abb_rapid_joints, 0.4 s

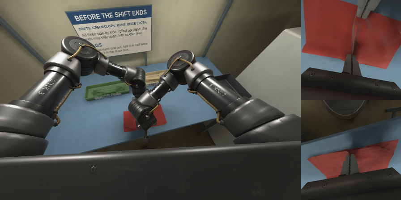R joints 82 -14 -121 114 -72 -31 28, 339 15 33, 24 5 -97, -17 98 1, 2. L joints 90 -1 -126 91 -53 3 12, 456 36 31, -7 -1 -100, -17 98 0, 2. Torso joints 837. Base. Head -3 57. Camera 120 -3 670, 54 -3 -84, -5 -100 0
T_ROB_R: MoveAbsJ [82.3,-13.6,-121.2,113.6,-72.2,-31.1,28.1], vmax, fine, tool0;
T_ROB_R: g_MoveTo 1.9;
T_ROB_L: MoveAbsJ [89.8,-1.1,-126.1,90.9,-53.2,3.2,11.8], vmax, fine, tool0;
T_ROB_L: g_MoveTo 2.1;
Set_torso [837.4];
Set_base [0.0,0.0,0.0];
Set_head [-2.9,57.4];

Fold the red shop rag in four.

T_ROB_R: MoveAbsJ [86.0,-13.7,-118.3,117.3,-74.4,-28.1,31.5], vmax, fine, tool0;
T_ROB_R: g_MoveTo 0.0;
T_ROB_L: MoveAbsJ [93.5,-0.5,-125.0,94.0,-53.9,5.0,13.8], vmax, fine, tool0;
T_ROB_L: g_MoveTo 0.0;
Set_torso [838.4];
